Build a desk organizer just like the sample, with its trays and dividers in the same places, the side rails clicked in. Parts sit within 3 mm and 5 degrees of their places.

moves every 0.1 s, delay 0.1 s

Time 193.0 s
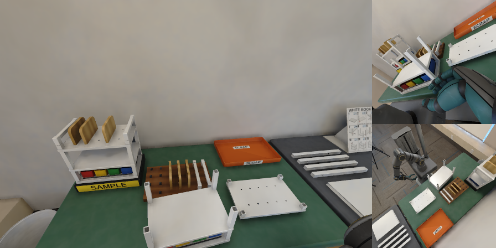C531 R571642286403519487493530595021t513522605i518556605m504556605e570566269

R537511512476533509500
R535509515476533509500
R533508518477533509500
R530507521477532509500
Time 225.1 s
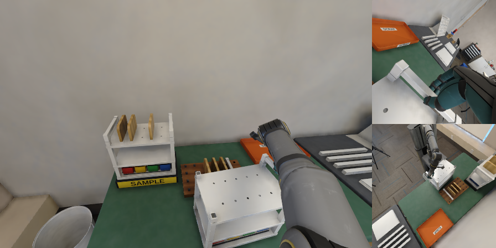C531 R584605346499600501598501522010t512528604i517550605m502551605e537552262

R500512501
R500514501
hold
R501500502500500500500
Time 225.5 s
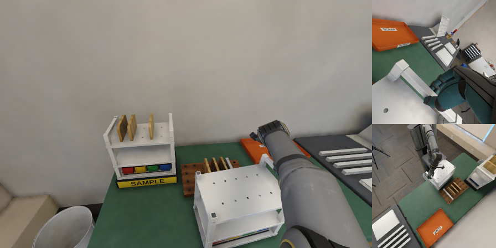C531 R584606346499600502597500522009t512528604i517550605m503550604e537552262

R501500501499500501500
hold
hold
hold
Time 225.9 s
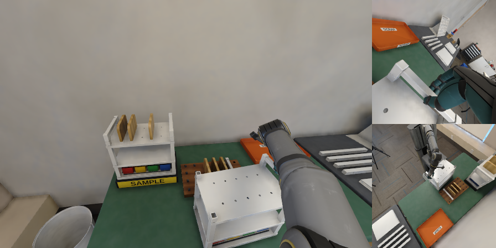C531 R584605346499600501598501522010t512528604i517550605m503551604e537552262

R500502501500500500500
R500500501
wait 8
Rt502521492i500486495m500494498
Rt500505499i500497499m500498500
Rt500499500i500501500m500501500
Rt500499500i499501500m500501500
Rt500498500i500502500m500502500
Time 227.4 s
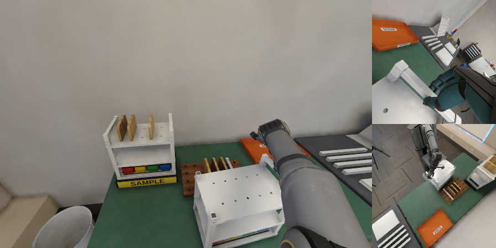C531 R584605346499600501598501522013t512526605i517552606m503552605e537552262

Rt500498500i500502500m500503500
Rt500493499i500507499m500507499
Rt501495500m500505500
Ri500504500
Ri501501500
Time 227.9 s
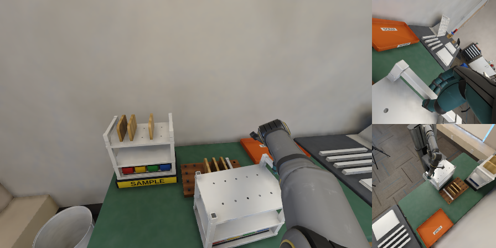C531 R584605346499600501598501522024t512521604i517557605m503558605e537552262

hold
Rt500501500
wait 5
R500500501
hold
hold
R500490502
R500481506
R498473518499500501500
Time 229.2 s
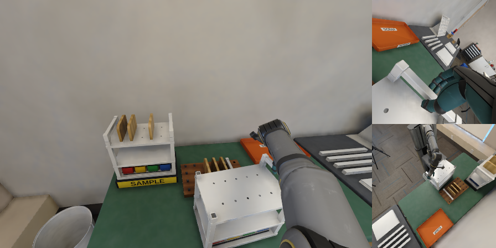C531 R584605346499600501598501522025t513520605i518558605m503558605e537552262

R496473534499501502500
R493478552499501503500
R491487565499502503500
R488501571499502503500
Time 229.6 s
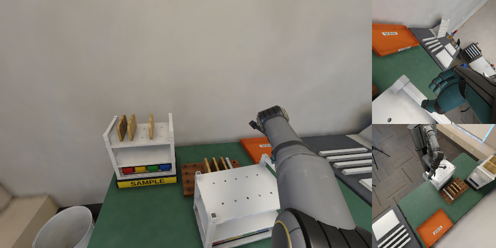C531 R583597353497600501598502522025t513520605i518558605m503558605e538552269

R486516571499503503500
R483534564499503503500
R481548555500503503500
R479559546500502503500
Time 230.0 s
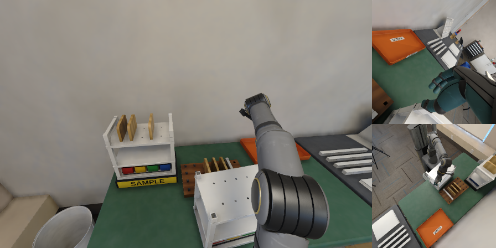C531 R579599373494600499598506519025t513520605i518558605m503558605e540558290

R478566538500502503500
R478570533500502503500
R478572530500502503500
R478573528499503503500
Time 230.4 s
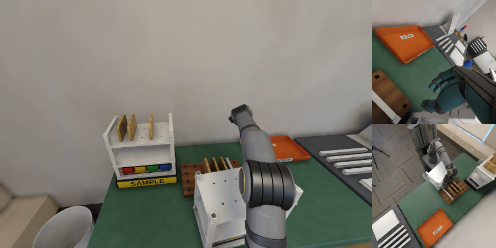C531 R573617386491600499598509516025t513520605i518558605m503558605e539565302

R478572527499503504500
R480566524
R483556521500502503500
R488538514
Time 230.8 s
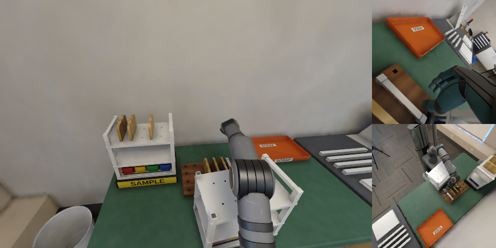C531 R566638394488599497598513513025t513520605i518558605m503558605e538574312

hold
R497509503
hold
hold
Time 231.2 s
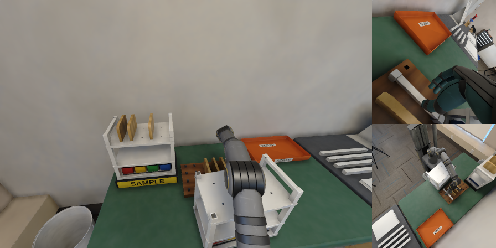C531 R563648398486599498598514512025t513520605i518558605m503558605e537580316

hold
R501509500
R502518500
R502527500
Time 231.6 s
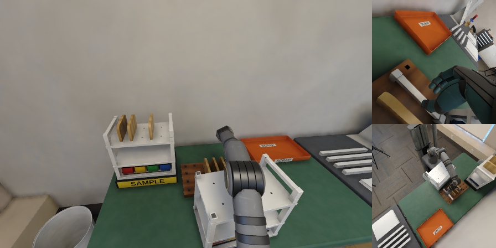C531 R563648398486599498598514512025t513520605i518558605m503558605e537580317

R502529500
R501526500
R500520500
R500514500
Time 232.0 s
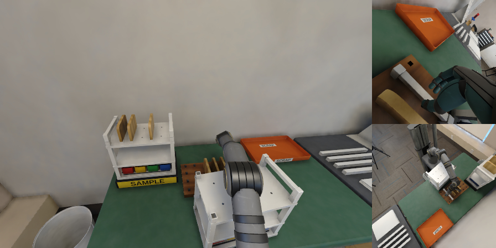C531 R563656398486599498598514512025t513520605i518558605m503558605e537582318

hold
hold
Rt500504500i500498500m500497500
Rt500506500i500496500m500495500
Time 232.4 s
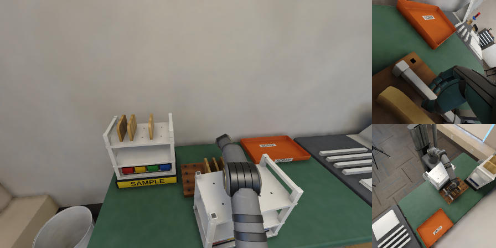C531 R563660398486599498598514512025t513520605i518558605m503558605e537583319

Ri500496500
Rt500505500i500496500m500495500
Rt500505500i500496500m500495500
Rt500501500i500496500m500495500
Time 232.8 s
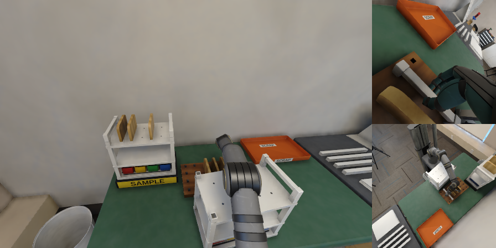C531 R563660398486599498598514512015t513526605i518554605m503554605e537583319

Ri500495500m500500499
Rt500509498i500497499m501497499
Rt501517494i499494497m501496498
Rt502523491i499490495m501493497
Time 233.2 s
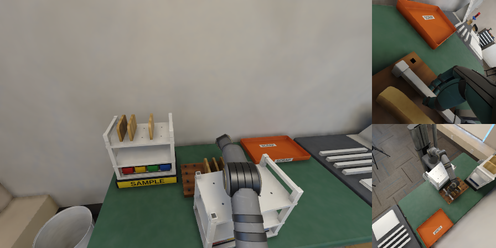C531 R563660398486599498598514512012t513526605i518551605m503552605e537583319

Rt502520492i499489496m500493497
Rm500492497
hold
Ri500488496
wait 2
R500490500
R499478500
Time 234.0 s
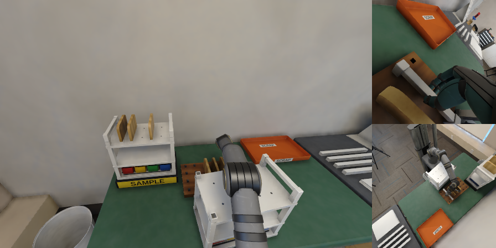C531 R563660398486599498598514512011t513529604i519552605m504552605e537583319

R498462501
R496448503501500499500
R493438504
R490431504500499499500
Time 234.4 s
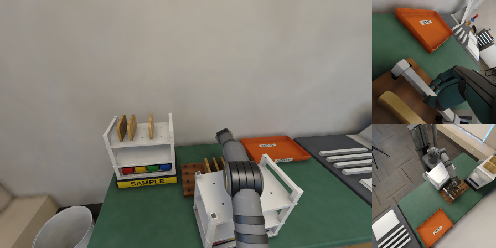C531 R563649398486599498598514512011t513529604i519552605m504552606e537581317

R487428502500498499500
R483427499
R478429493500498499500
R474431487
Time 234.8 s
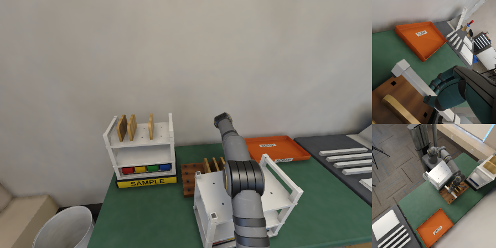C531 R559629399488599499598512514010t513529604i519552605m504552606e536578315

R470435480500498499500
R467439474
R464444467500498499500
R462450461
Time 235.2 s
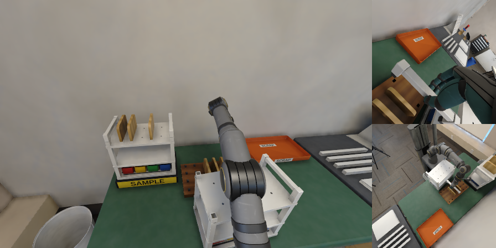C531 R550610393489599499598511516010t513529604i519552605m504552606e533572310

R461457454499498498500
R461463449
R461470445
R462476441500498499500t503518493m500491496
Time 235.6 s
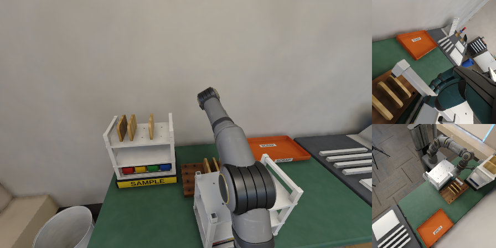C531 R539597380490600499598510518010t513529604i519552605m504552606e529563299

R463483438
R465489435500498499500
R468495433
R470501431499498499500
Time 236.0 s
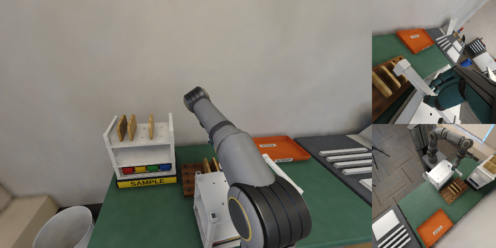C531 R528591362491600499598509519010t514529604i519552605m503552605e530556283

R473506431
R475510431499498498500
R480512438
R484512447
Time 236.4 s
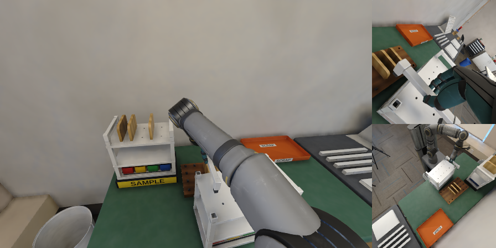C531 R519593342492600499597508521010t514529604i519552605m503552605e534552267

R490509464t501518493i498487495
hold
R498503492
hold
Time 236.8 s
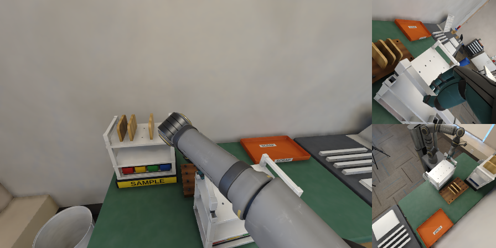C531 R516595331493600499597507522010t514529604i517552605m503551605e538552259

hold
hold
Rt500518494
R501501501500498500500
R501502501500497500500
